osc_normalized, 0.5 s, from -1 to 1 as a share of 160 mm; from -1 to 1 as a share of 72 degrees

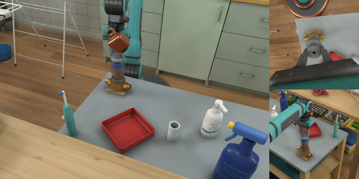R 410 203 207, 0 0 -100, -45 89 0, 42. Camera 1043 818 713, -61 -49 -63, -64 77 2

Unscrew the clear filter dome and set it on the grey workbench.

[0.000, -0.002, 0.003, 0.000, 0.000, 0.827, 0.42]
